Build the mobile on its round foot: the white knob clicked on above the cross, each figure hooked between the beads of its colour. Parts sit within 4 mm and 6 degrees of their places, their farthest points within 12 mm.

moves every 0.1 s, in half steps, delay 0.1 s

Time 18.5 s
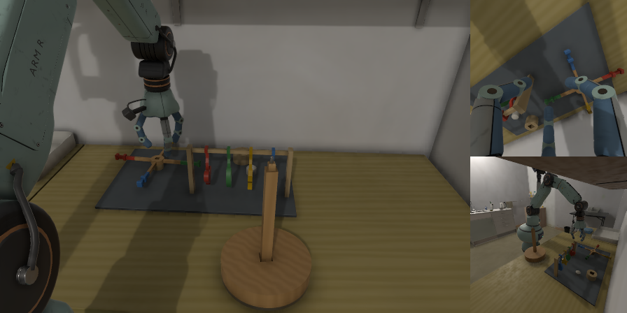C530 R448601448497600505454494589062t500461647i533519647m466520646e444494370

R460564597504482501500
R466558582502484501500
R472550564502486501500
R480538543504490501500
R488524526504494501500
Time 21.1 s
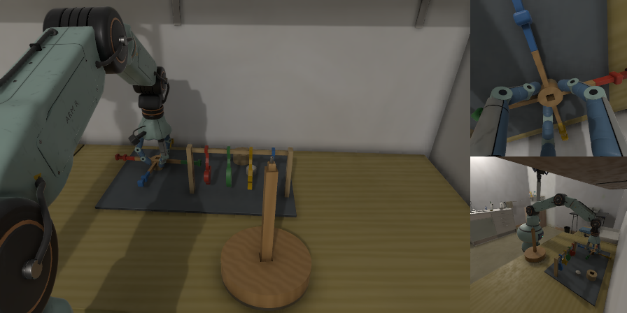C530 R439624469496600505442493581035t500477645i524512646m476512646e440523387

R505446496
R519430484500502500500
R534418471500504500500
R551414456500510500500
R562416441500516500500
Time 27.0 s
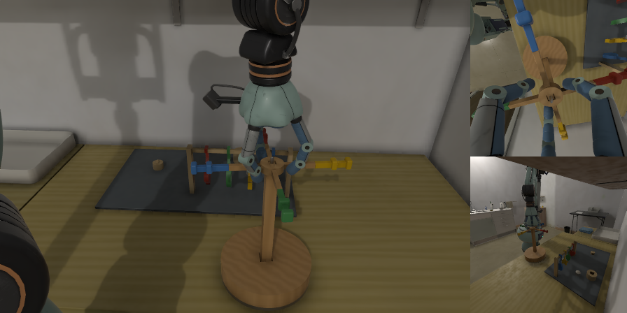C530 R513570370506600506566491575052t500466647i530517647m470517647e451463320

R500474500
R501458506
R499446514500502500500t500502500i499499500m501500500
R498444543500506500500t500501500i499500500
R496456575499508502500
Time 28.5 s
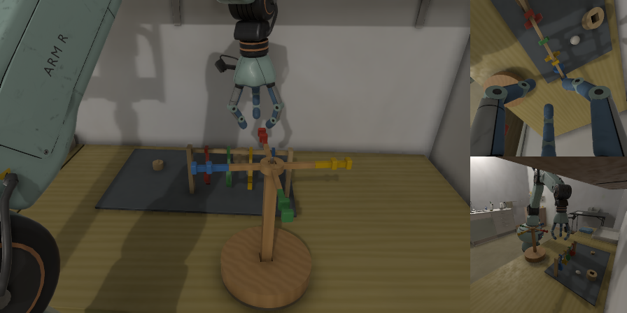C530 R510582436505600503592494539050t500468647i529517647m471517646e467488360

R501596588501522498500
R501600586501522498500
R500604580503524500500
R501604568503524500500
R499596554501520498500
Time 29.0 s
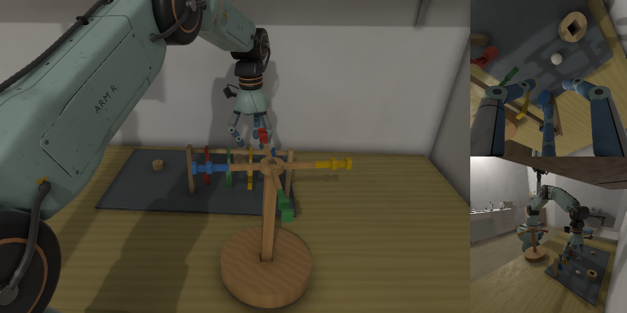C530 R509606456506600501598494520050t500468647i529517647m471517646e472518379

R500582540501516498500
R501558526503512500500
R500536513502506501500
R499516504500502500500
hold
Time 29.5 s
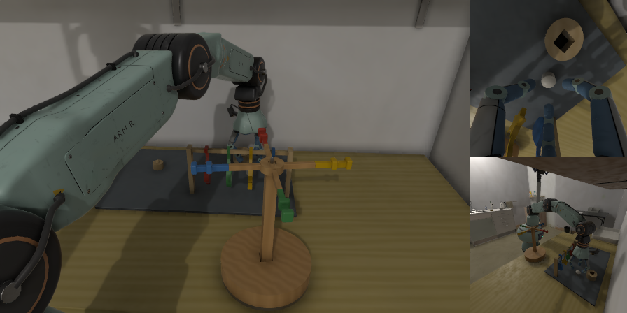C530 R509619462506600500599494511050t500468647i529517647m471517646e474535384

hold
hold
R502510501
R500520503
R500532503
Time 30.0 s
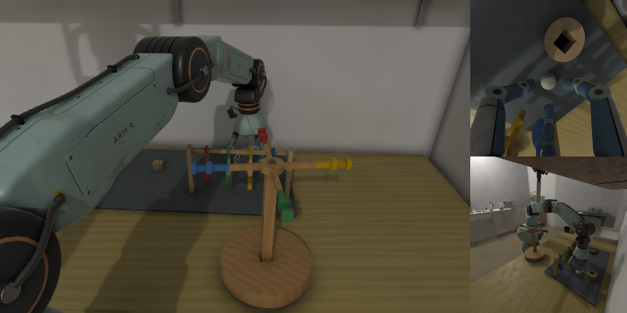C530 R509622462506600501599494511050t500468647i529517647m471517646e474536384

R500540503501500498500t500506500i495497500m505497500
R500536503t500513500i490494500m510494500
R499524502t500513500i490494500m510494500
R500512500t500506500i490494500m510494500
Rt500505500i495497500m504497500
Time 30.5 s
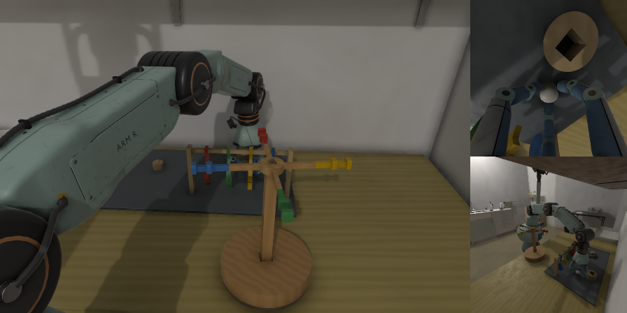C530 R509629463507600501599493511028t500480647i520511647m480511647e474541385

Rt500503499i498499499m502499499
Rt500507497i494497496m506497496
Rt500509495i490494494m510494494
Rt500509496i489493495m511493495
hold
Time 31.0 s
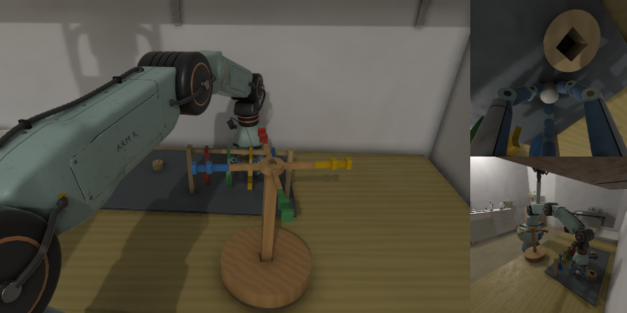C530 R509629463507600501599493511025t500481646i518511646m481511646e474541385

hold
R500488500
R500474500
R501450496500498500500
R501428488500494500500
R500408473500484500500
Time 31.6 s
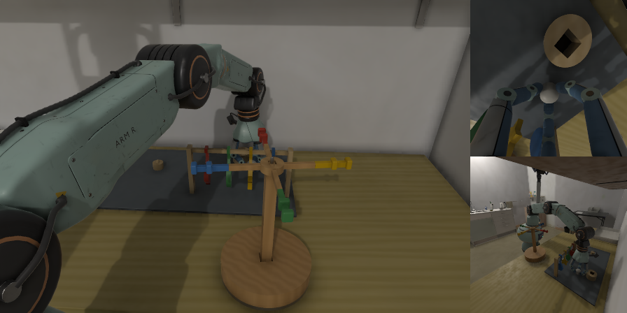C530 R509621462507600501599493512025t500481646i518511646m482511646e473532383

R499396454500474500500
R501390438500470500500
R504396428499470502500
R505400424499468502500
R504404418497470500500
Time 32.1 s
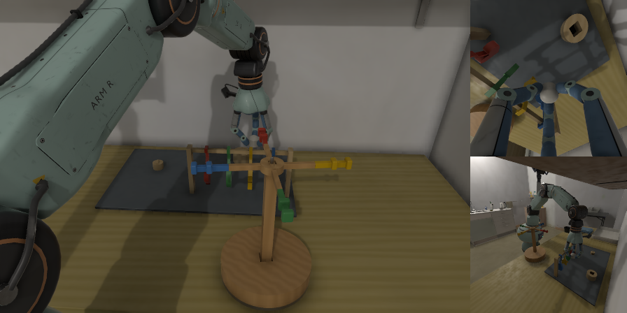C530 R510594447507600504593492536025t500481646i518511646m482511646e470499369

R503406412497470500500
R504412411497470500500
R505416406497472500500
R506418402499474502500
R507424398499474502500
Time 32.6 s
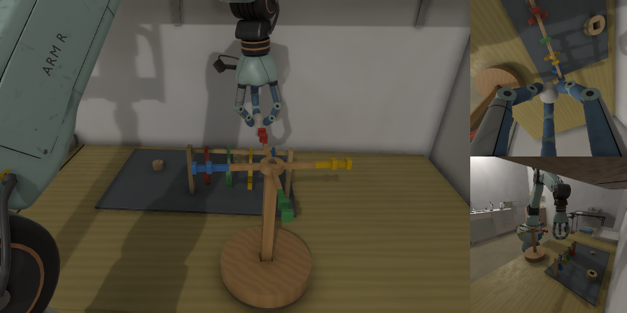C530 R511568420505600506578492562025t500481646i518511646m482511646e463477348

R506430395498474499500
R507438390497474500500
R508448386497476500500
R508462383497478500500
R508476383497478500500
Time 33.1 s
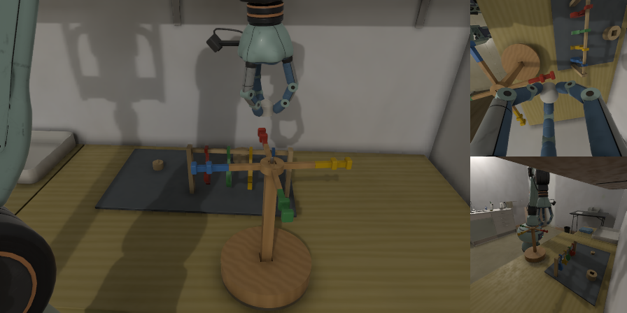C530 R512553393505600507563492577025t500481646i518511646m482511646e453464325

R507492398499482502500
R505506416499486502500i491492495m509493495
R504514445497490500500
R503514470498494499500
R502508487t500508497i492494496m507494497
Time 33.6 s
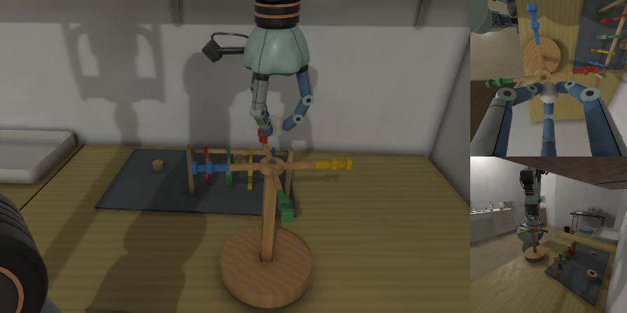C530 R513553371503600507552492585025t500481647i519510646m482511646e447461316

Rt500506497i494496497m505495497
R500500500497500500500
Rt500507497
hold
hold
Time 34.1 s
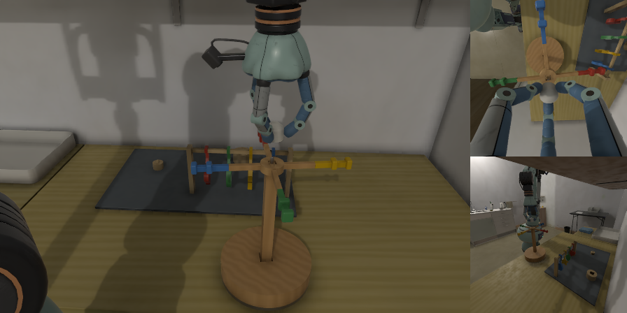C530 R514554370503600506551493585026t500480646i519511646m481510646e447461316

R500508500
R499518502
R500524503
R500528503
R500526500498500499500
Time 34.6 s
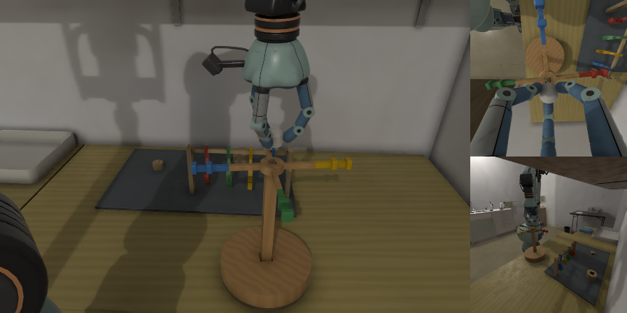C530 R514558370504600506551493585026t500480646i519511646m481510646e449462318

R500522500
R500518500
R500518500
R500516500
R498512499
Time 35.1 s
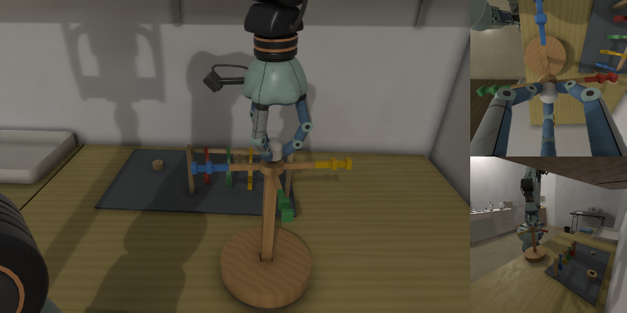C530 R514564370504600505551493585026t500480646i519511646m481510646e450462319

hold
R500502500
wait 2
Rt500505498i496496498m505496498
Rt500502499i499499499m502499499
Rt500499500i501501500m499501500
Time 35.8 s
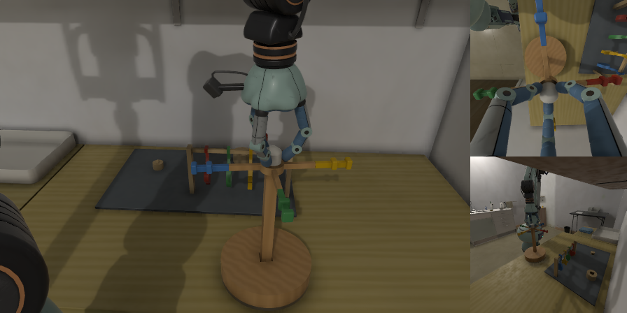C530 R513565370504600506551493585026t500480646i519511646m481511646e451462319

Rt500497500i503502500m497502500
Rt500496500i503502500m496502500
hold
Rt500497500m499500500
Rt500498500
Rt500498500m500500501
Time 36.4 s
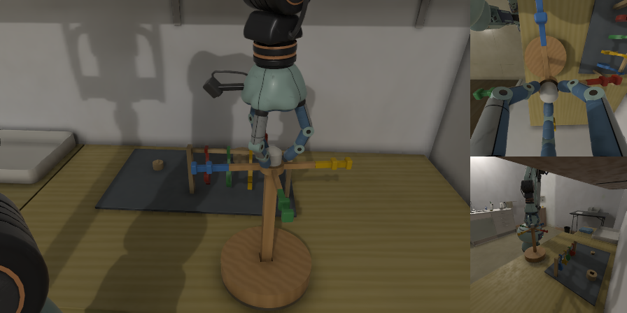C530 R513565370504600506551493585036t500475647i522513646m477513646e451462319

R500494500499500502500
R500488500498500503500t500505500i496498500m504498500
R502486501496500502500t500505500m505498500
R502486501496500502500t500505500m505498500
R502484501495500504500t500505500i496498500m504498500
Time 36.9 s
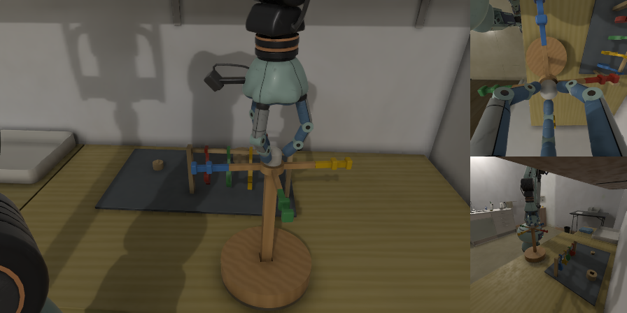C530 R514562370502600503552496586028t500479647i519511646m481511647e451462320

R502482501t500505500i496498500m505497500
R500484500496500502500t500505500i496498500m505497500
R500488500496500502500t500505500i496498500m505497500
R499494502t500505500i496497500m505497500
Rt500505500i496497500m505497500
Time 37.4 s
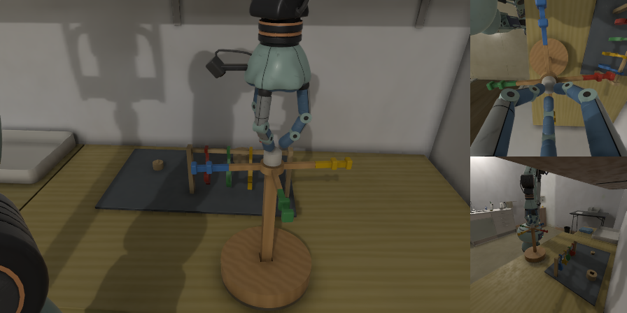C530 R514558370500600500552500586013t500486647i514508646m488507647e451463320

Rt500504500i496497500
Ri496498500
R500506500t500502499i497498499m504498498
R500514500t500506497i493496496m508495495
R500520500t500501500i499499500m500499500
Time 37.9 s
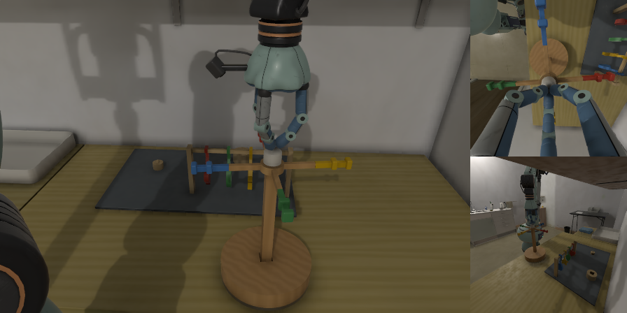C530 R514560370500600500552500586001t500492646i508505645m493504645e452463321

R500522500t500499501m498501501
R500528500t500501500i499500500m501499500
R500534500t500504498i495497497m505497497
hold
R500532500t500503499i495497498
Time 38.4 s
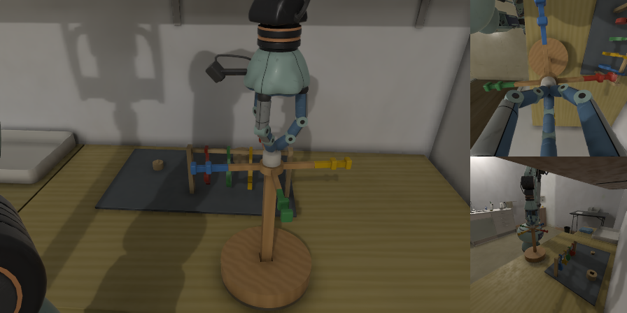C530 R514560371501600501552499586002t500492645i509505645m492505645e452463321

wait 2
R500520500
R500506500
R500484500
R499462504
R493446522502494504500t500497500i502501500m499500500
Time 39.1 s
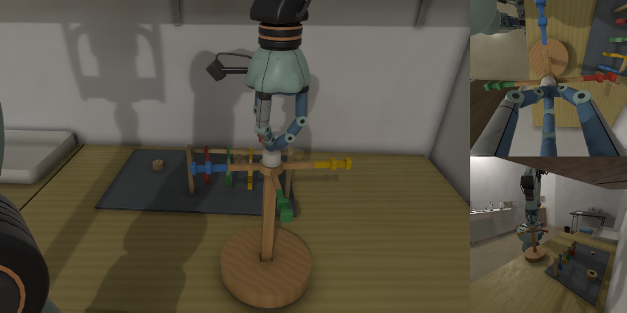C530 R514558371500600500552500586000t500492645i507504645m494504645e451462320

R485450544501486508500t500486501i511507501m488507501
R478474573501474518500t500483501i518510502m481511502
R470502597505462526500t500482501i516509502
R467532608509456532500m489506501
R466552609512456531500
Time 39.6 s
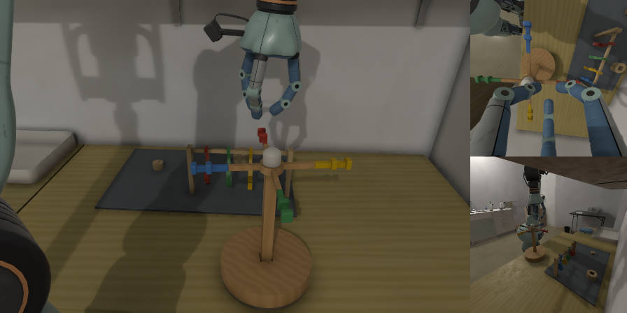C530 R506552392482598501526504596040t500472647i524514647m476514647e460467331

R467566608516456532500i502501500
R466574605518456533500
R469580602520460533500
R467582600523462532500
R464584595524464531500
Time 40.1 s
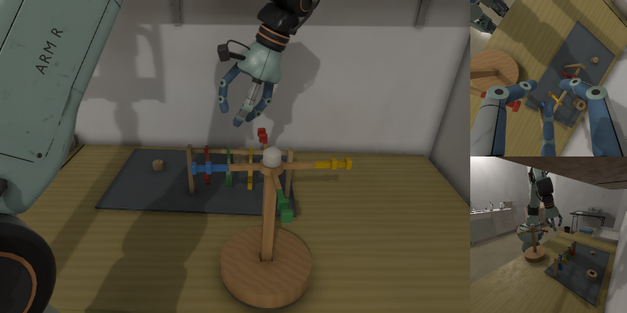C530 R497569417456590502491493599044t500470647i526515647m474515647e475486354

R460584587526466529500
R460576570522474527500
R463568552519480522500
R473548532515486514500
R482530517511492508500
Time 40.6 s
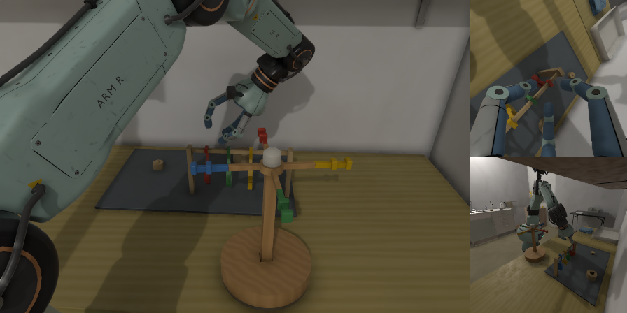C530 R486589437435576503469469590044t500470647i526515647m474515647e482507369

R492514507
hold
hold
hold
R493508500
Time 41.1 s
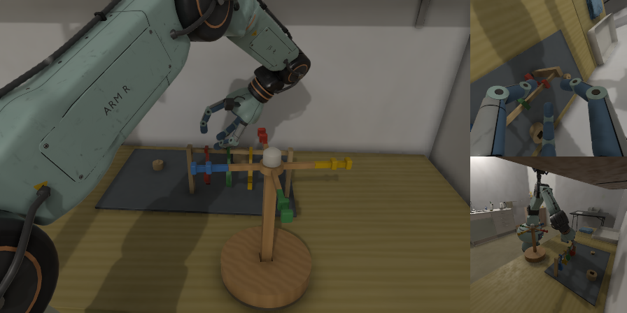C530 R485590438434575505468466589044t500470647i526515647m474515647e482509370

R484516501499498502500
R476524505
R472528504t500506500i494497500m505497500
R474526501500498500500t500512500i489494500m511494500
R482520501t500512500i489494500m511494500
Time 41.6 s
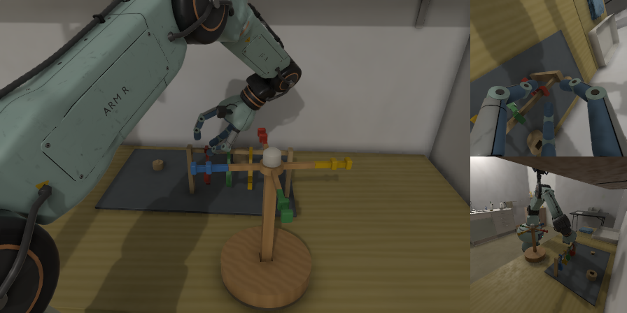C530 R479596438433574503467467588034t500476647i522512647m478513647e480510372

R490510503t500503499i496498499m504498499
Rt500504499i494497498m505497498
R500500500t500504499i495497498m504497498
hold
hold
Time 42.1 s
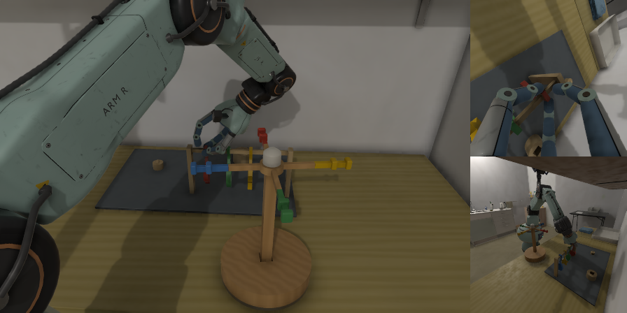C530 R478598438433574503467467588017t500482647i512507645m485510646e479510372

hold
hold
R500492500
R500484500
R500482503
R501482508
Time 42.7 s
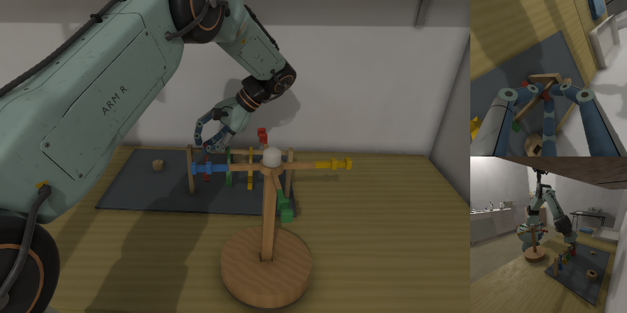C530 R478596439433574503467467588017t500482647i511507645m485510646e479509371

R500482520
R500482530
R503480540
R502472547
R500456550
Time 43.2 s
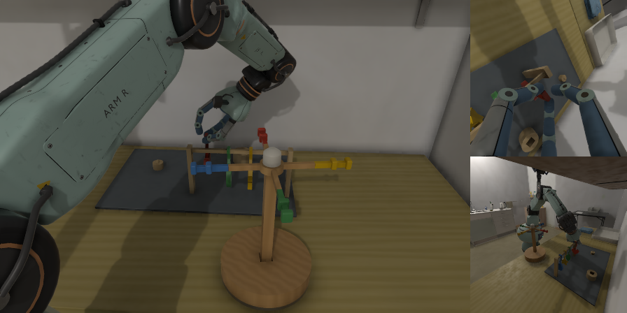C530 R478590446433574503467467588017t500482647i511507645m485510646e479515374

R499438544502498501500
R497422518502492501500
R494412488502484501500
R495420454500474500500
R496440425500462500500
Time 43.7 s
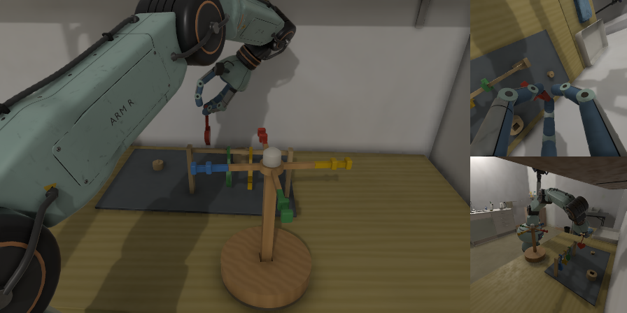C530 R477569448433574495456467583017t500482647i511507645m485510646e479515375

R500470403500452500500
R504496388500442500500
R509512392497436500500
R514518401497432500500
R520514413498432499500
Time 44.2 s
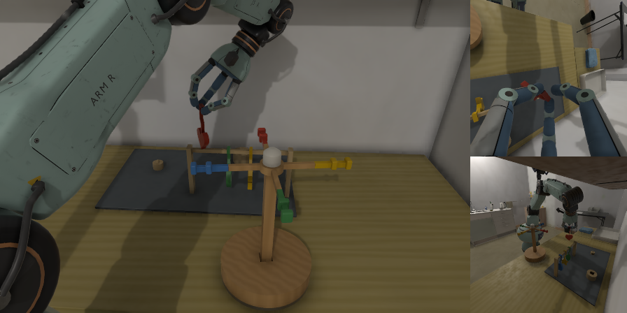C530 R480567420445575463420466550017t500482647i511506645m485510646e474502369

R527506420498432499500
R534494431498432499500
R540486443500432497500
R545482456500430497500
R547482468497432498500
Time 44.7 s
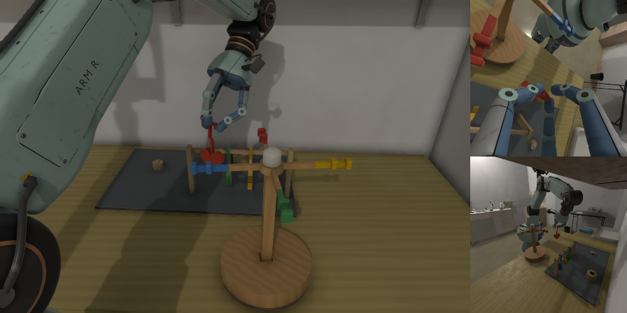C530 R489566403474575440405467500017t500482647i511506645m485510646e468494366

R543486480497440498500
R538490489498450499500t500503498m502496499
R528496493498464499500
R517498498501478498500
R508500499501488498500
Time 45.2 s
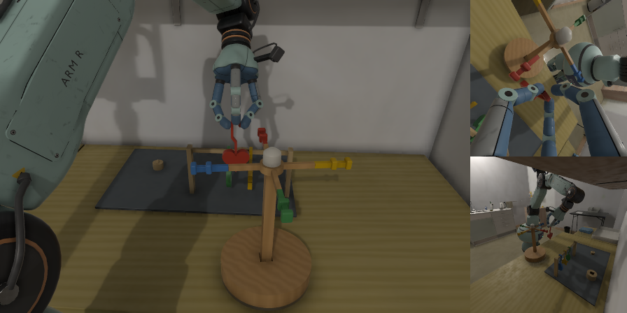C530 R500563399505575434415468458017t500483646i511506645m484510647e464491364

hold
R500500500
hold
R502500501
R513502500
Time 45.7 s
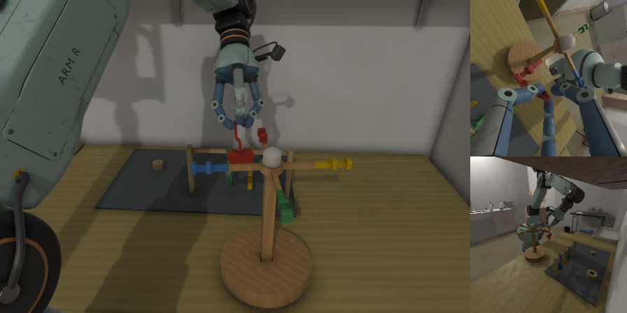C530 R500563399506575434415469457017t500483646i511506645m484510647e463491364

R526502499500500503500
R537504500501502506500
R543506502
R540508503
R532510501
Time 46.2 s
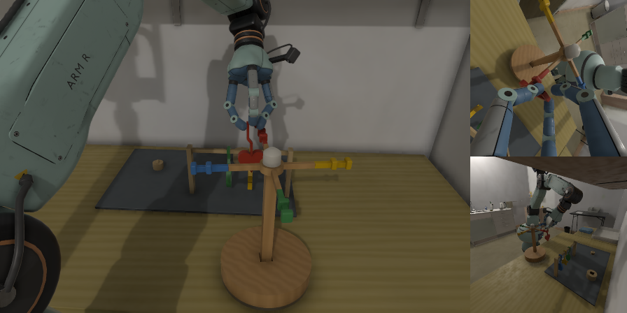C530 R508564399503575434416467457017t500483646i511506645m484510647e469495366

R517514500500500500500m504496498
R507516500
R500516500
R498514499
R497510500
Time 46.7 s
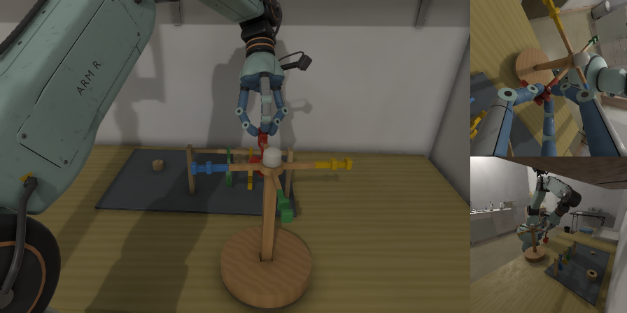C530 R512568399503575434416466458017t500483646i511506645m484510647e471497367

hold
hold
hold
hold
Rt500501500m502498499
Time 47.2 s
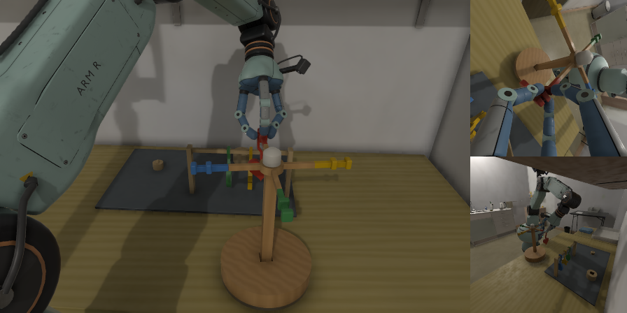C530 R511569399503575434416467457017t500483646i511506645m484510647e471497367

Rt500501500m501500500
Rt500498500i502501500m498501500
Rt500496500i504502500m496502500
Rt500491500i510506501m492504500
Ri509506501m494503500
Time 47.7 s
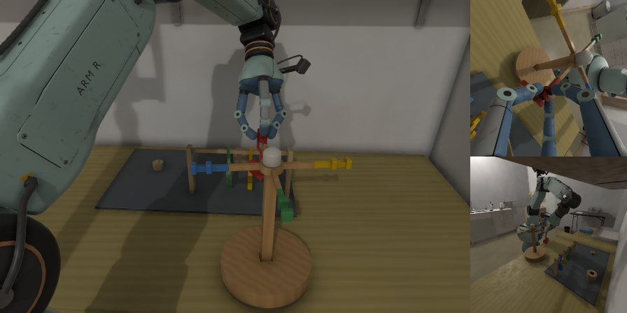C530 R511568399503575434416467457022t500479646i514508645m482512647e471497367

Ri508504501
Ri504502501m498500500
hold
hold
Ri501501500
